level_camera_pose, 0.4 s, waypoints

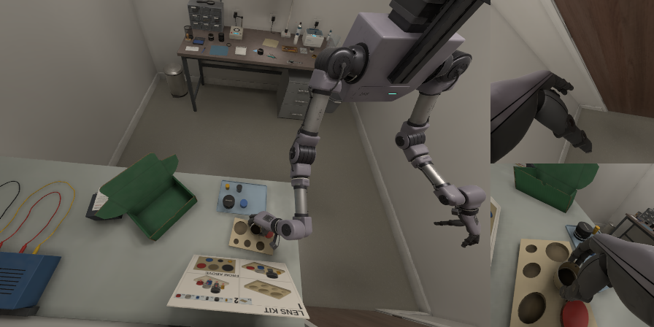R 116 891 173, -15 98 -14, -70 -1 72, 49, tips 15 14 124, 23 78 125, 5 78 125, -12 42 56, -28 41 51. L 1034 829 152, -3 99 -16, -59 11 80, 96, tips 15 12 123, 26 -105 124, 5 -106 125, -16 -106 122, -40 -102 103. Base. Camera 938, 6 86 51, 100 -7 0
R529723293485598486430499572049t500500500i500500500m500500500r500500500l500500500 L758707288497599484441511580096t500500500i500500500m500500500r500500500l500500500 B500500500

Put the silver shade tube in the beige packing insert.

R529726293485598486430499572034t501515498i499493499m500491498l500499500 B500501500
